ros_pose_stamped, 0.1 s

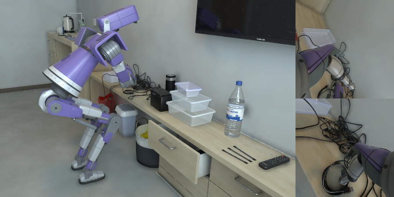R 494 264 514, 2 -1 -100, 90 44 1, 26, tips 16 19 106, 16 75 107, 6 43 74, -10 40 66. L 439 399 775, 78 -59 -23, -48 -79 38, 96, tips 15 12 123, 21 -106 124, 4 -106 125, -13 -107 122. Camera -477 -1629 1145, 49 81 -32, 86 -51 2
right_pose: {position: {x: 0.4935, y: 0.2642, z: 0.5135}, orientation: {x: 0.528, y: 0.849, z: 0.003, w: 0.010}}
right_gripper: {position: 0.0259}
right_thumb: {thumb_x: 0.0161, thumb_y: 0.0185, thumb_z: 0.1064}
right_index: {index_x: 0.0164, index_y: 0.0754, index_z: 0.1074}
right_middle: {middle_x: 0.0062, middle_y: 0.0435, middle_z: 0.0744}
right_ring: {ring_x: -0.0101, ring_y: 0.0403, ring_z: 0.0657}
left_pose: {position: {x: 0.4394, y: 0.3992, z: 0.7755}, orientation: {x: 0.779, y: -0.095, z: 0.536, w: 0.311}}
left_gripper: {position: 0.0960}
left_thumb: {thumb_x: 0.0150, thumb_y: 0.0120, thumb_z: 0.1231}
left_index: {index_x: 0.0211, index_y: -0.1057, index_z: 0.1242}
left_middle: {middle_x: 0.0040, middle_y: -0.1062, middle_z: 0.1253}
left_ring: {ring_x: -0.0126, ring_y: -0.1069, ring_z: 0.1215}

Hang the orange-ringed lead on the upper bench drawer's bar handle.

right_pose: {position: {x: 0.4939, y: 0.2639, z: 0.4940}, orientation: {x: 0.528, y: 0.849, z: 0.003, w: 0.009}}
right_gripper: {position: 0.0258}
right_thumb: {thumb_x: 0.0159, thumb_y: 0.0182, thumb_z: 0.1066}
right_index: {index_x: 0.0164, index_y: 0.0748, index_z: 0.1074}
right_middle: {middle_x: 0.0062, middle_y: 0.0435, middle_z: 0.0747}
right_ring: {ring_x: -0.0101, ring_y: 0.0396, ring_z: 0.0663}
left_pose: {position: {x: 0.4394, y: 0.3991, z: 0.7750}, orientation: {x: 0.779, y: -0.095, z: 0.536, w: 0.311}}
